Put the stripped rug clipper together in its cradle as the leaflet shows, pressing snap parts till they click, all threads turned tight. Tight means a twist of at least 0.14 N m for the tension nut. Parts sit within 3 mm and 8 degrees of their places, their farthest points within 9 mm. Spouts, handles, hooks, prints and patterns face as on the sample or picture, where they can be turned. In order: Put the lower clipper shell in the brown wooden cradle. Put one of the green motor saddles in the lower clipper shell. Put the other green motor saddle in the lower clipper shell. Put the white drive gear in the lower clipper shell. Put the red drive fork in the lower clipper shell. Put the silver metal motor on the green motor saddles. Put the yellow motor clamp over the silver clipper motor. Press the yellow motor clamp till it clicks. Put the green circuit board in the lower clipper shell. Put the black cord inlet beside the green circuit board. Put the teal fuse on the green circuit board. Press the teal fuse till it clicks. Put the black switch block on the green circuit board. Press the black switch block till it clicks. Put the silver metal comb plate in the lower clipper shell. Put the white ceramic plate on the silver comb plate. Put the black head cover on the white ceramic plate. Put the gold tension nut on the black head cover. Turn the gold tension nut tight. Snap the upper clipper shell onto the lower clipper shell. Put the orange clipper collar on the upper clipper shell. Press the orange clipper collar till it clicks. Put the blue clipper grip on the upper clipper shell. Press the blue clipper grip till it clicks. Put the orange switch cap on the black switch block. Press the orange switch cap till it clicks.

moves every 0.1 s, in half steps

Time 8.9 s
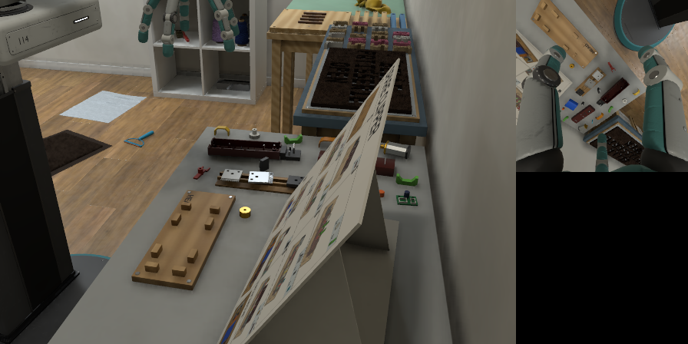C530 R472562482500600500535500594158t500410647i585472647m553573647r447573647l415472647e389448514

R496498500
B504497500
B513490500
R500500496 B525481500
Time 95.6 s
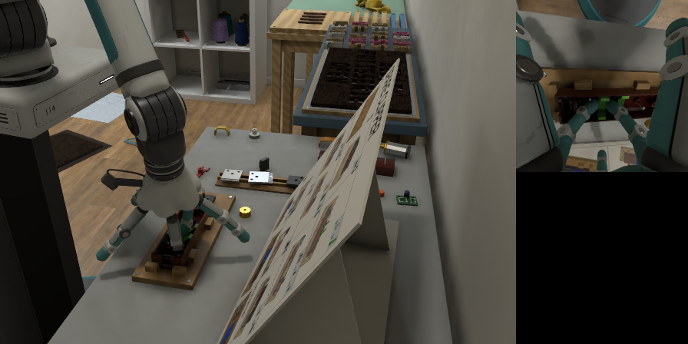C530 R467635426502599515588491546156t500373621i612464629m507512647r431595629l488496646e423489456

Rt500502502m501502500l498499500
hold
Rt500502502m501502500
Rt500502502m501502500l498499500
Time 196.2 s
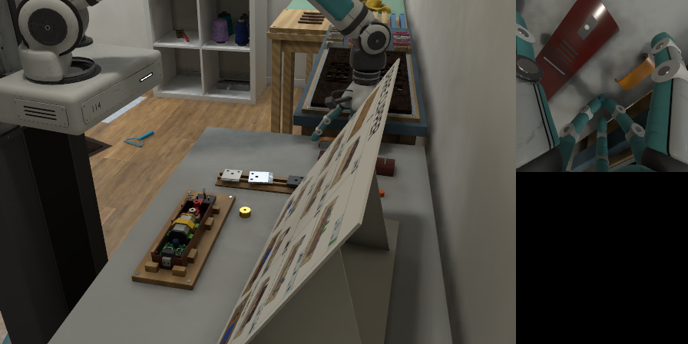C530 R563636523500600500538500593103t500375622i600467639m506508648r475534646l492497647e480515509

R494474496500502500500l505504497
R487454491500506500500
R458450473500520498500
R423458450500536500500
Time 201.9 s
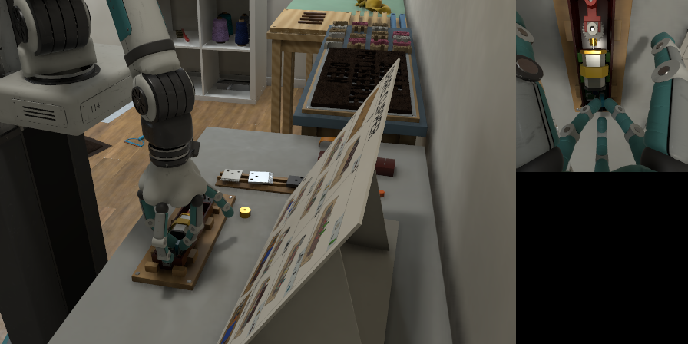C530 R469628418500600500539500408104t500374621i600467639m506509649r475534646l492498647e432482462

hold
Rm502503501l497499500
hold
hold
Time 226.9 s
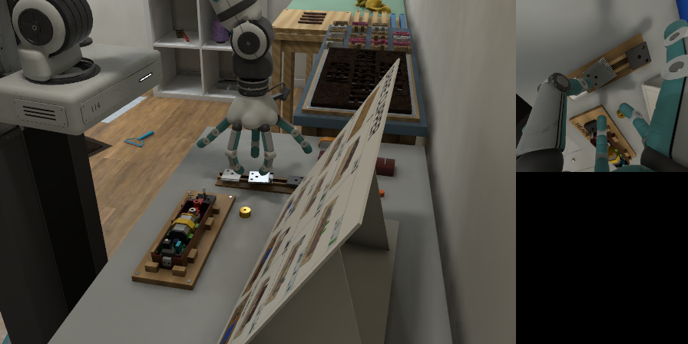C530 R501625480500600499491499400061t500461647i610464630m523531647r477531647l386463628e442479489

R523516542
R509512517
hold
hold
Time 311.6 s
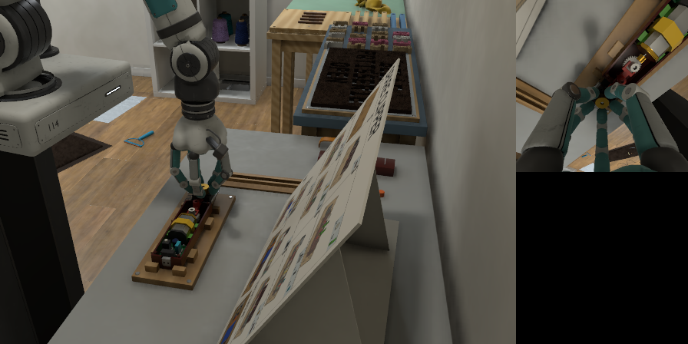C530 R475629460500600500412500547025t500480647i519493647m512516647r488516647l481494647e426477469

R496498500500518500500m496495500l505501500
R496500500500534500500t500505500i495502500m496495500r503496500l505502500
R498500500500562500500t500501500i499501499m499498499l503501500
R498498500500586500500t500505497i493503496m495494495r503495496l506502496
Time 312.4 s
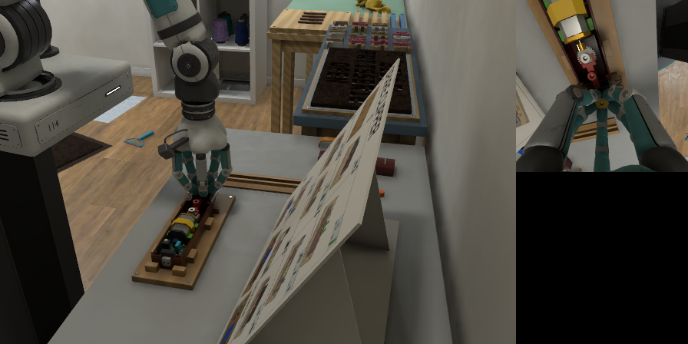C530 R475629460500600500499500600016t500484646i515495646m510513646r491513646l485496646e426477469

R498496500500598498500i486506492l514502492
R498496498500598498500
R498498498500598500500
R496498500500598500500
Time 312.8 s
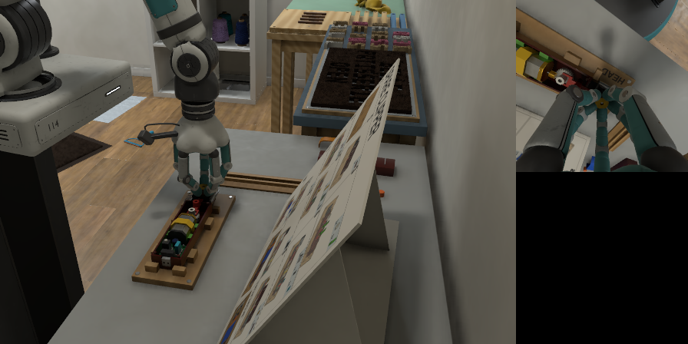C530 R475629460500600499566500575016t500484646i515495646m510513646r491513646l485496646e426477469

R498496500500598500500
R498496500500598500500
R498498498500598500500
R498498500500592500500
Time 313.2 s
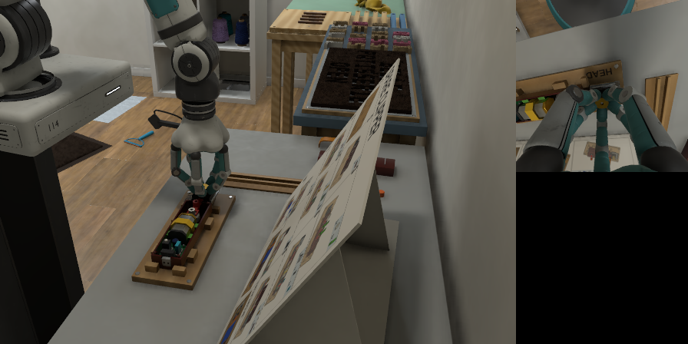C530 R475629460499600499599501512016t500484646i515495646m510513646r491513646l485496646e426477469

R496496500500558498500
R496496500500522498500t500508495i489505493m492490493r506491494l512500493
Rt500507496i490505494m493491494r506492495l511500494
Ri491505495m493492495r505493496l510499495
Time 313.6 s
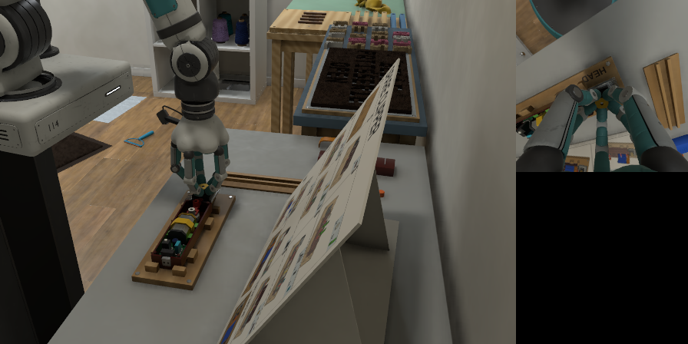C530 R475629460500600499600500494016t500484646i515495646m509513646r491513646l484495646e426477469

Rt500509495i488506493m491489493r507490494l513501493
R498498498500506500500t500511494i486506491m490488491r508488492l516502491
R498498498500514500500i485506491m490486490r509487491
R496496500500518500500t500510495i488505493m491489492r508490493l514501493
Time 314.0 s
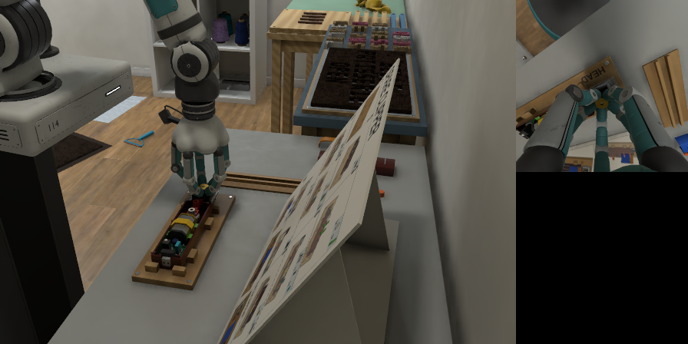C530 R475629460500600499599500488016t500484646i515495646m509512646r490512646l485495646e426477469

R496496500500516500500t500508496i490505494m493491494r506492495l511500494
R498498500500516500500
R498498498500518500500
R496496498500518500500
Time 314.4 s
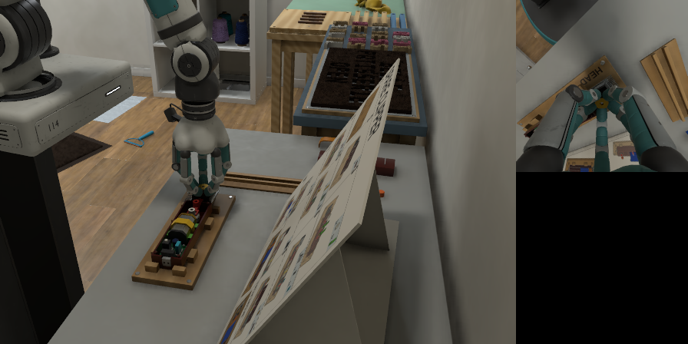C530 R475629460500600499597500475016t500484646i515495646m509513647r491513646l484495646e426477469

R496496500500516500500
R498498500500516500500
R498498500500518500500i489505494r507491494l512501494
R498496500500518500500t500510495i488505493m491489492r508489493l514501493
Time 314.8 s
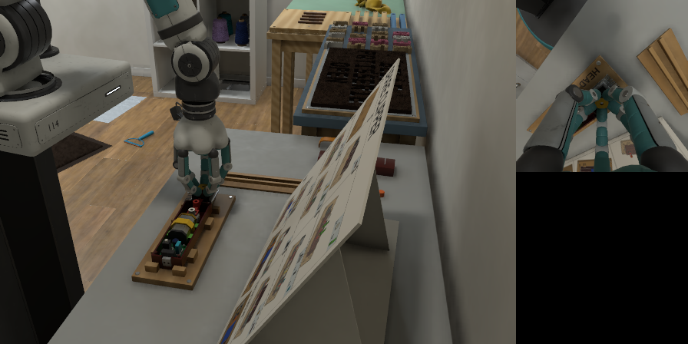C530 R475629460499600499593500463016t500484646i515495646m509513646r491513646l484495646e427477469

R496496500500516500500t500509496i489505494m492490494r506491494l512500494
R496496500500516498500
R498498498500518498500t500510495i488506493m491489492r507489493l514501493
R498498498502518500500t500511493i486506491m490487490r508488491l516502491
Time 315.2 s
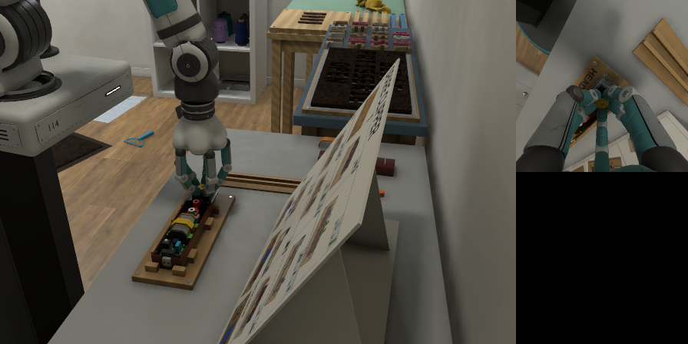C530 R475629460500600500588500452016t500484646i515495646m509513647r491513646l485495646e426477469

R498496500502516500500i485506491m489486490r509487491
R498496500500516500500m490487490
R496496500500518500500
R496498500500518500500
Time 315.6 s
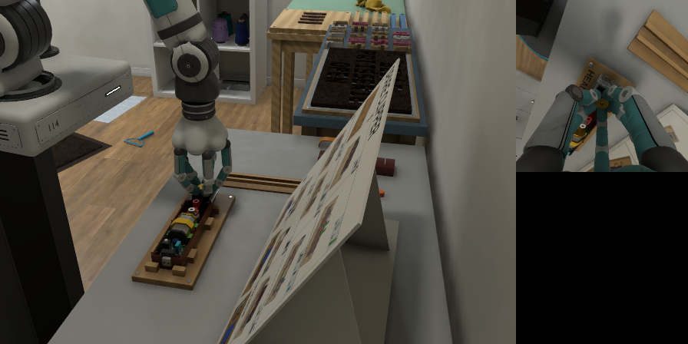C530 R475629460500600500581500441015t500484646i515494646m509512646r491513646l485495646e426477469

R498498500500516500500
R498496500500516500500
R498496500500518500500
R496496500500518500500
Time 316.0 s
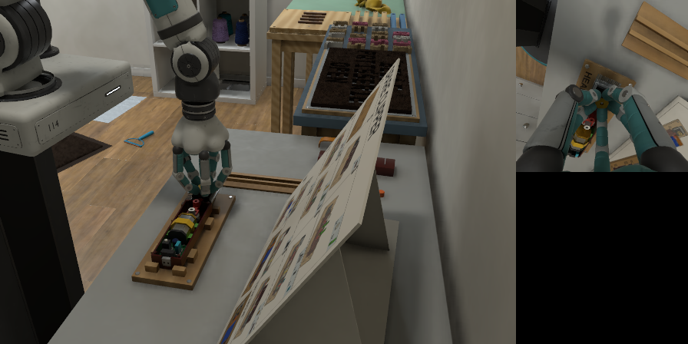C530 R475629460500600500573500432015t500484646i514494646m509512646r491513646l485495646e426477469

R496498500500516500500i486508491m490487491r508487492l516501491
R498498500500516500500
R498496500500516500500
R498496500500518500500
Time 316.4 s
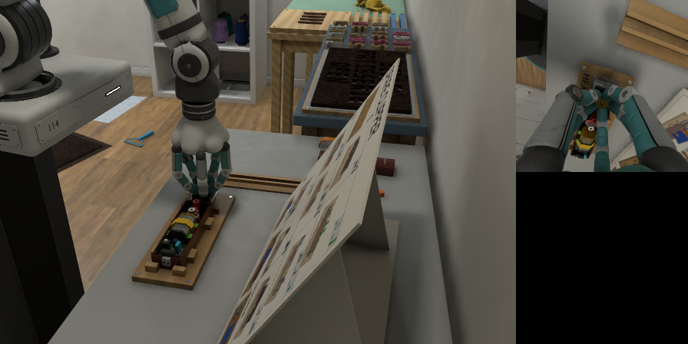C530 R475629460499600500564500424016t500484646i515495646m510513646r491513646l485495646e426477469

R496498500500518500500
R498498500500516500500
R498496500500516500500
R498496500500518500500
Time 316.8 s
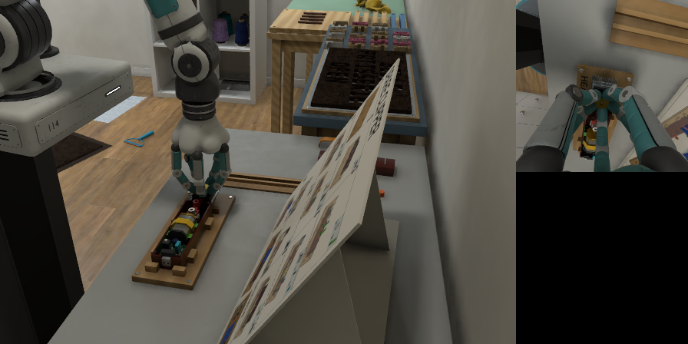C530 R475629460499600500554500416016t500484646i515495646m510513646r491513646l485495646e427477469

R496496500500518500500
R496498500500516500500
R498498500500516500500m489487490r507486491
R498496500500518500500
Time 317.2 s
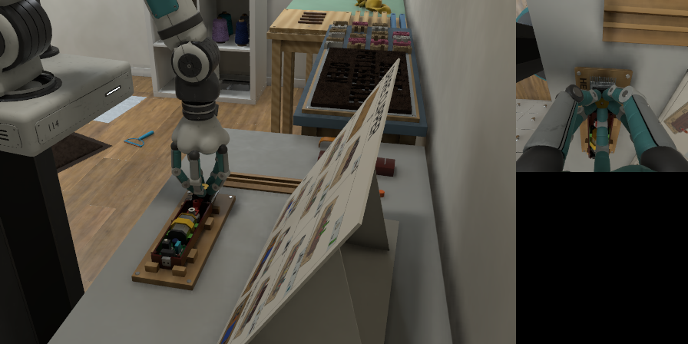C530 R475629460499600500543500410016t500484646i515495646m510513646r491513646l485495646e427477469

R498496500500518500500
R498496500500518498500
R498498500500516498500
R498498500500516500500
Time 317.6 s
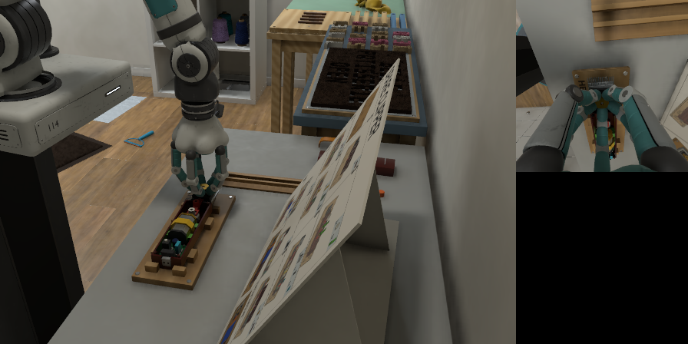C530 R475629460500600500532500405015t500484646i515494646m510513646r491513646l485495646e426477469

R498496500500518500500
R498496500500518500500
R496496500500518500500i486509490r506485491
R496496500502518500500
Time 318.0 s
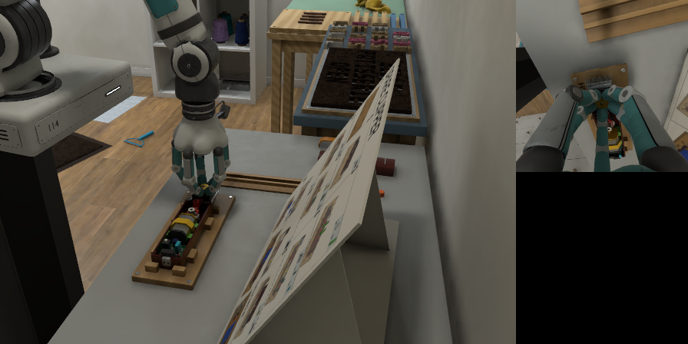C530 R475629460500600500519500402015t500484646i515494646m510512646r491513646l485495646e426477469

R498496500502516500500
R498498500500516500500
R498498500500518500500
R496496500500518500500
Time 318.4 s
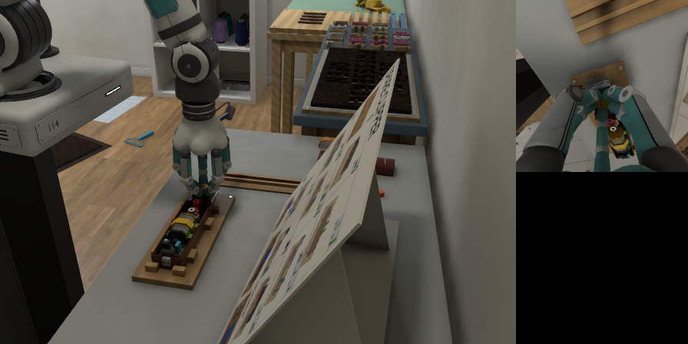C530 R475629460499600500507500400015t500484646i515494646m510512646r491513646l486494645e427477469

R496496500500518500500
R498496500500518500500i486510491r505485491l514504492
R498498500500518500500
R498498500500518500500
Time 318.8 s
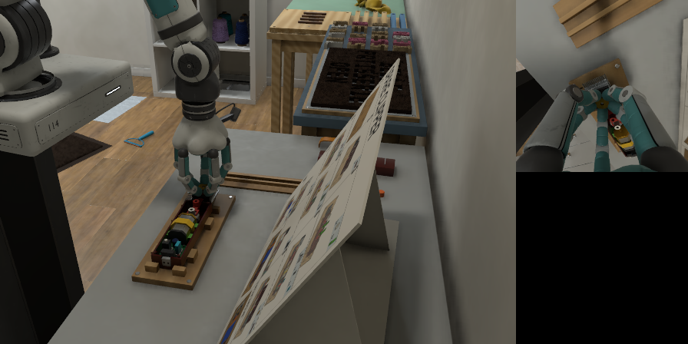C530 R475629460499600500494500400015t500485645i515494646m510512646r491513646l485494645e427477469

R496496500500518498500
R496496498500516498500
R498496498500516500500
R498498500500518500500t500510495r504483491
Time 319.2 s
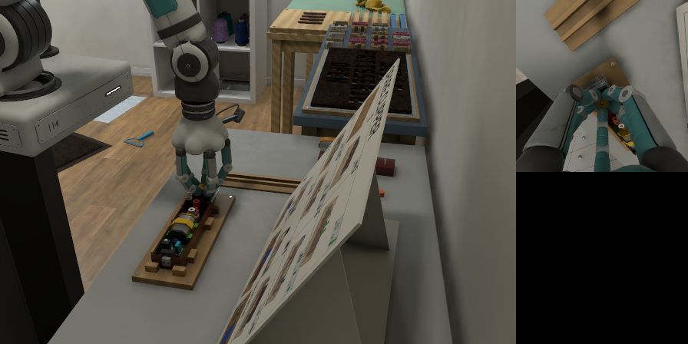C530 R475629460500600500483500402015t500485646i515494646m510512646r492513646l485494645e426477469

R498498500500518500500
R496496500500518500500
R496496500500518500500
R496498500500518500500i486512490m487488490
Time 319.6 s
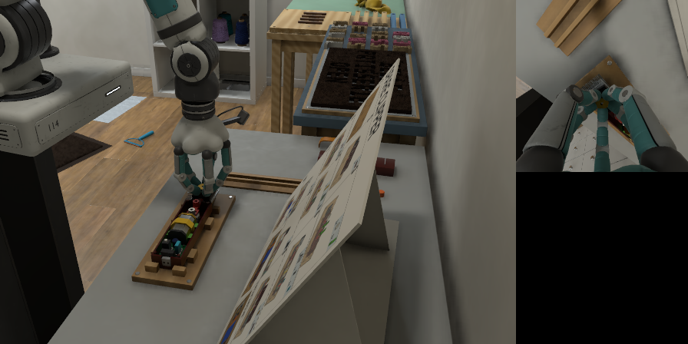C530 R475629460500600500470500405016t500485646i515494646m511512646r492513646l485495645e426477469

R498498500502516500500
R498496498502510500500
hold
hold
R496498500i487512490m486489490r503482490
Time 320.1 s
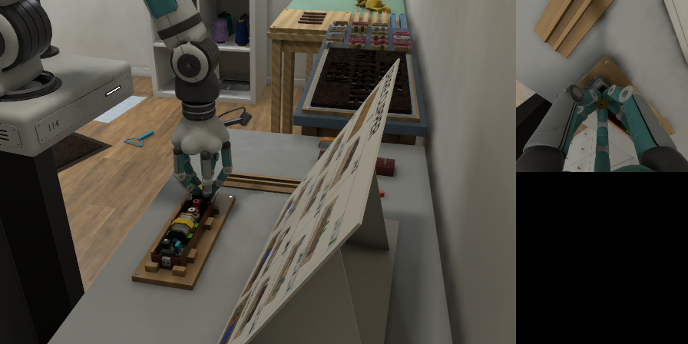C530 R475629460500600501465500406016t500485646i515495646m510512646r492514646l485495646e426477469

Rt500496499i503499500m502503500r498503500l497499500
hold
Rt500496500i502495500l497499500
Rt500495500i502495500m502502500r498503500l497499500
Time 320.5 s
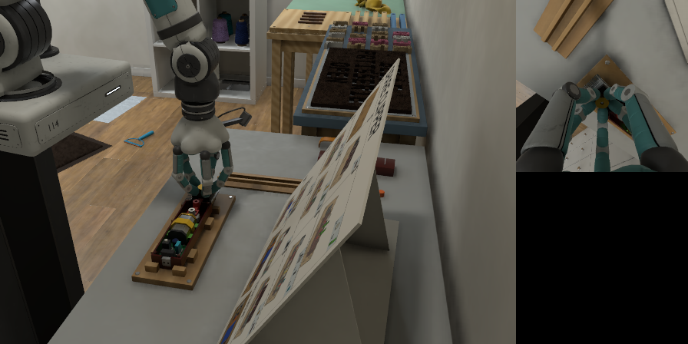C530 R475629460499600501464500407022t500481645i518494646m512514646r490516646l483494646e426477469

Rt500497501i502496500m502503500l497499500
Ri503500500r498502500l497499500
hold
Rm500502501l499500501
Ri501501501r499500501
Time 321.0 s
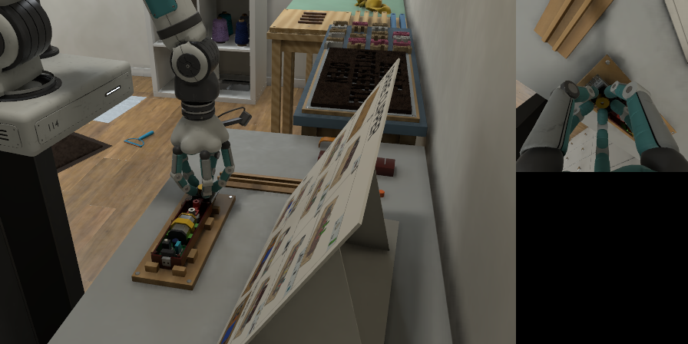C530 R475629460499600501464500407029t500478646i521492646m514518647r488518646l479493646e426477469

Rm499501500
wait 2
Rt500502501i496502500m498497500r502497500l503501500
Rt500504501i495502500m497496500r503495500l504502500
Rt500505500i494502499m497496500l505502500
Rt500506500i494502500m497496500r503495500l505502500
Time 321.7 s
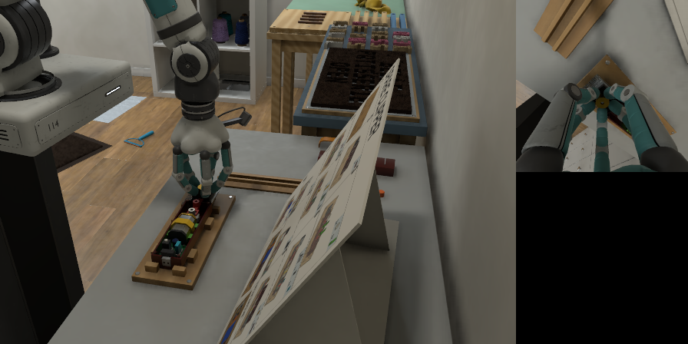C530 R475629460500600501464500407021t500481647i517494647m511515647r489515647l482494647e426477469

Rt500506500i499501500m497496500r504495500l505501500
Rt500501500m500499500r501499499l505501500
Rt500506496i490503494m495493495r506492494l508502495
R498500498500502500500t500512492i481506488m489486489r511485488l516505489
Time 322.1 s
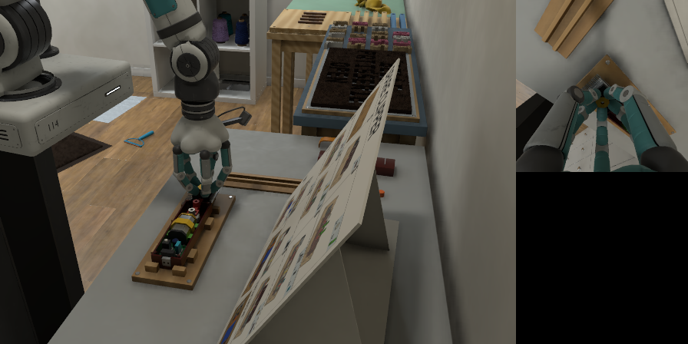C530 R475629460500600501464500407018t500483647i517495647m510514647r490513647l485495647e426477469

R498498498500506500500i481506489
R498498500500512500500r510487491l514505491
R498498500500514498500i483505490
R498496498500514498500
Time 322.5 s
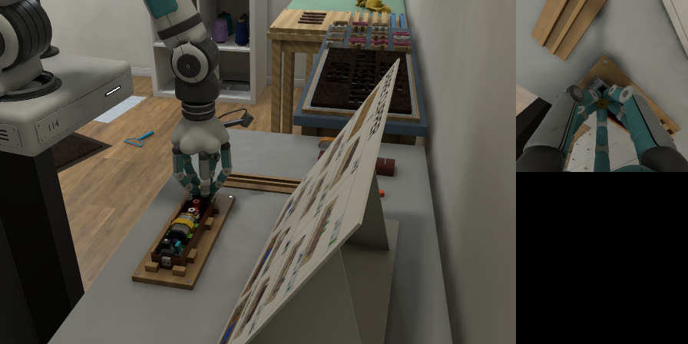C530 R475629460500600500458500409016t500485646i516495647m510513646r491513646l486496646e426477469

R498496498500514500500
R498498500500516500500t500512493i481507489m488486489r511485489l516504490
R498498500500516500500t500514492i479508487m486484487r512483487l518504488
R496496500500514500500t500515491i477509485m484483485r512481486l520504487
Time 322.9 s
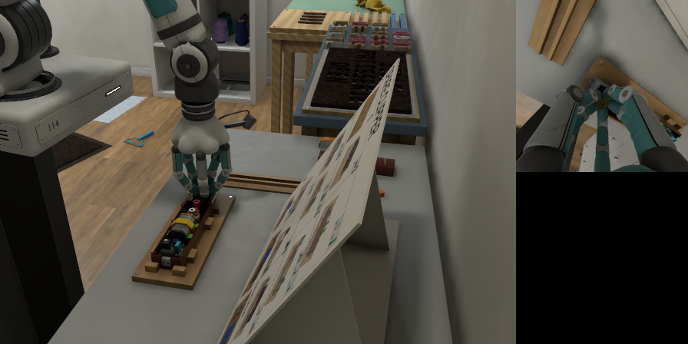C530 R475629460500600500448500415016t500485646i515494647m511512646r492513646l486497646e426477469

R496496500500514500500
R498498498500514500500l520503487
R498498498500516500500i478510485m483484485l521502487
R498496500500516500500
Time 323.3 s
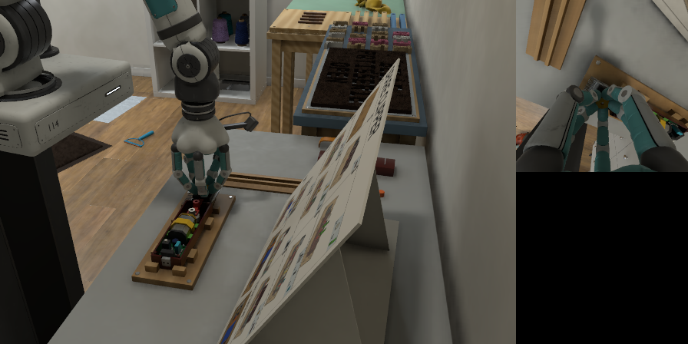C530 R475629460500600500439500421015t500485646i514493646m512511646r493513646l486498646e426477469

R496496500500514500500i479512485m482485486r510480486l521500487
R496498500500514500500
R498498498500516500500i480513485m480486486r509479486l522499487
R498496498500516500500
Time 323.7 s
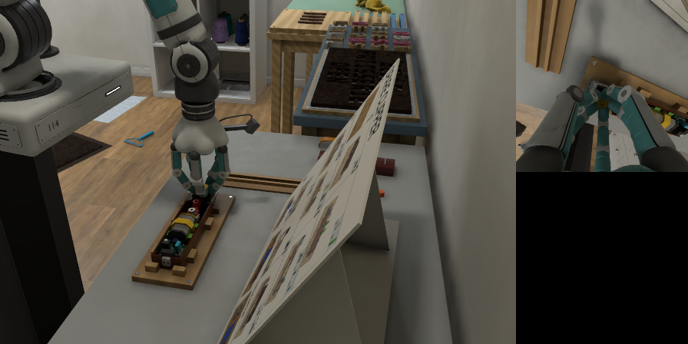C530 R475629460500600500431500427015t500485646i514492646m512511646r493513646l485498646e426477469

R496496500500516500500t501515491i480514486m480487486r508479486l522497487
R496498500500514500500
R498498500500514500500t501515491i481516486m479487486l523496487
R498496498500516500500
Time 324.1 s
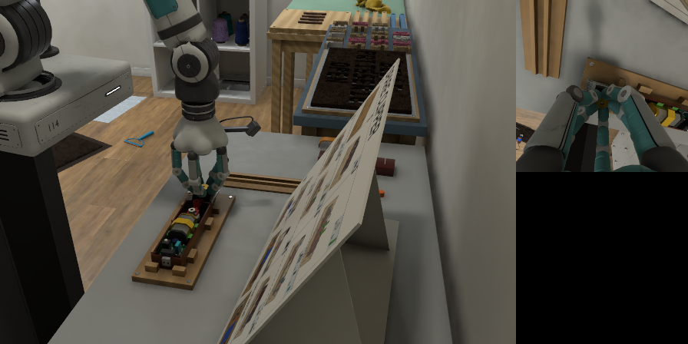C530 R475629460500600500424500435015t500485646i514492646m511512646r493513646l485498646e427477469

R496496498500516500500t501515491r507478486l523495487
R496496500500514500500t501515491i481517485m484484486r506478487l523495487
R496498500500510500500t501516491m487483487
hold
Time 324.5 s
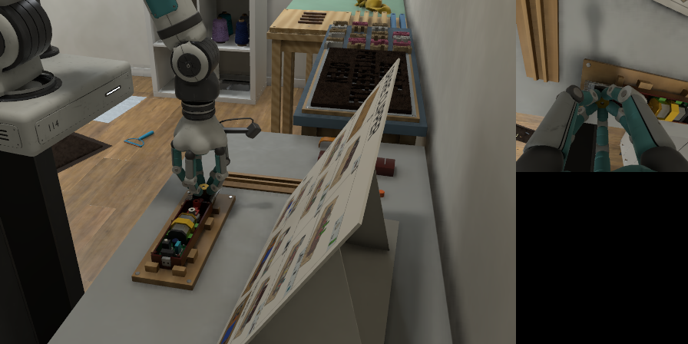C530 R475629460500600500419500442015t500484646i514493647m506514646r492512646l486497646e426477469

Rt501516491i481518485m488482487
hold
Rt500500498i498504497m500499498r499499498l501498498
Rt500494499i503498500m502504500r498503500l496499500
Ri503497500r498504500
Rt500494499i503497500m501504500r498504500l496499500
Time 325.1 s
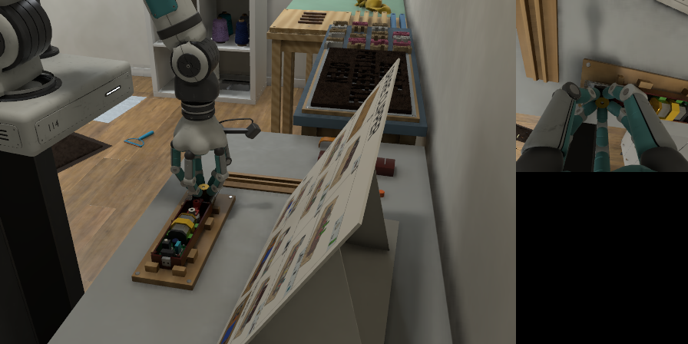C530 R475629460500600500418500442021t500480645i517492647m508516646r490514646l483496646e426477469

Rt500497501i504498500m502504500r498504500l496499500
Rt500499501i503500500m503502500r497503500l496498500
Ri502502500m503500501r498502501l497498501
Rm503499501l499498501
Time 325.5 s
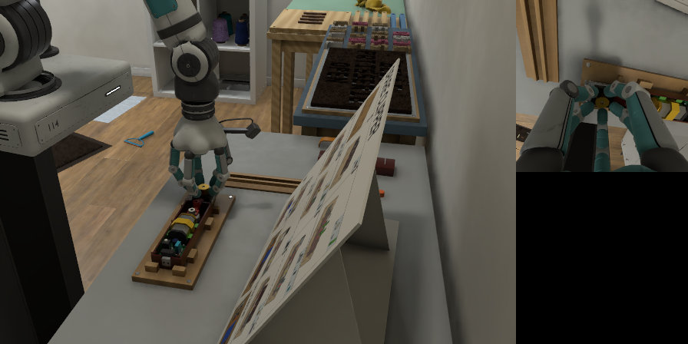C530 R475629460499600500418500443029t500477646i521491647m511519646r488518646l479494646e426477469

Rl500499501
Ri500501500
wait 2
Rt500503500i497502500m498497500r502497500l503501500
Rt500504500i495502500m497496500r502495500l505502500
Rt500504500i495502500m497495500r503495500l505502500
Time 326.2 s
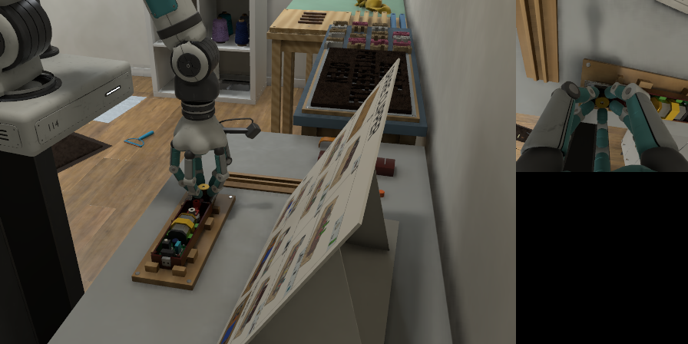C530 R475629460499600500418500443025t500479646i519494647m511517647r488517647l481494647e426477469

Rt500504501i495502500m497495500r503495500l505502500
Rt500504501i499500500m497495500r503496500l506502500
Rt500505500i500500499m500499500r503495500l506502500
R498498500t500504497i492503496m496495496r504495496l506502496
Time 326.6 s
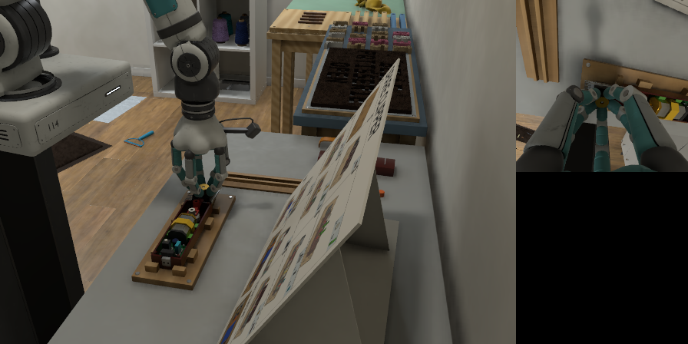C530 R475629460500600500418500443017t500483648i518494648m510514648r491513648l484495648e426477469

Rt500509494i483506491m491487491r508488491l514504491
R498500498500506498500t500514491i477507486m487482486r512483486l519506486
R498498498500512498500t500511494i482506490m490485490r509487490l516504490
R498496500500514500500
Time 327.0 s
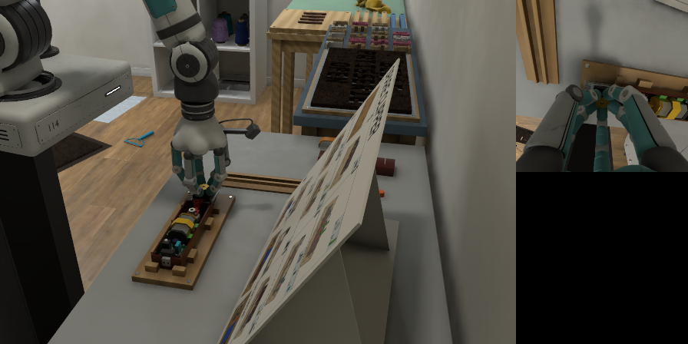C530 R475629460500600500416500446015t500484646i516494647m509512646r492512646l485496646e426477469

R498496500500514500500t500511494i482508490m490486490r509486491l517504490
R498498498500516500500t500513493i480509488m488484488r510484489l519504488
R498498498500516500500t500514491i478510485m486482486r511482487l521505486
R498498500502514500500t500515491i477510484m485482485r511481486l522505485
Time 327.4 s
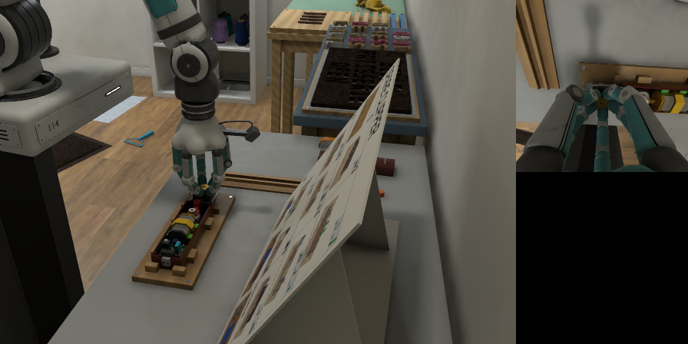C530 R475629460500600500410500456015t500484646i516494647m510512646r493513646l486496646e426477469

R498496500502514500500l522504486
R496496500500516500500i477509485r510480486
R496498500500514500500
R496498500500514500500
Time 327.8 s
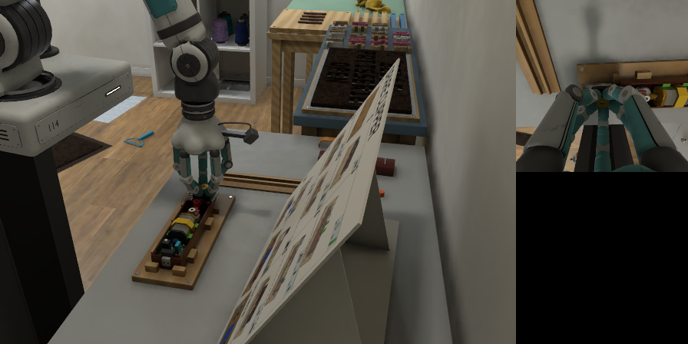C530 R475629460500600500406500465015t500484646i515493647m511511646r494513646l486497646e426477469

R498496498500516500500i478511485m483484485r508480486l521503486
R498496498500516500500
R498498498500516500500i478513485m481485485l521501487
R496498500500516500500
